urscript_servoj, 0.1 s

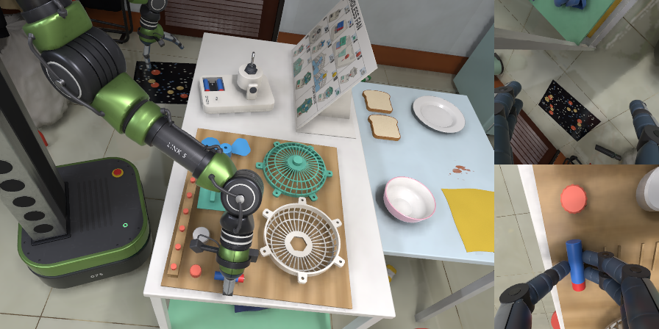R joints 46 21 53 -42 -63 -96, 392 -635 824, 0 0 -100, 40 92 0, 14, tips 0 -16 145, 12 15 147, -12 15 146. L joints 14 1 62 0 -80 1, 420 307 720, 37 11 -92, -89 -25 -39, 126, tips 0 75 145, 12 -74 147, -12 -74 147. Torso joints 776. Base. Camera 258 -885 1578, 28 55 -79, 94 -32 11
servoj([0.7987, 0.3630, 0.9215, -0.7313, -1.1024, -1.6780]) # right
rq_move(228) # right
set_thumb([0.000, -0.016, 0.145]) # right
set_index([0.012, 0.015, 0.147]) # right
set_middle([-0.012, 0.015, 0.146]) # right
servoj([0.2466, 0.0096, 1.0854, 0.0057, -1.3957, 0.0248]) # left
rq_move(0) # left
set_thumb([0.000, 0.075, 0.145]) # left
set_index([0.012, -0.074, 0.147]) # left
set_middle([-0.012, -0.074, 0.147]) # left
set_torso([0.776])
set_base([0.000, 0.000, 0.0000])

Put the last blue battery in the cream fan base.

servoj([0.7954, 0.3491, 0.9676, -0.7212, -1.1284, -1.6990]) # right
rq_move(255) # right
set_thumb([0.000, -0.002, 0.138]) # right
set_index([0.012, 0.004, 0.142]) # right
set_middle([-0.012, 0.005, 0.141]) # right
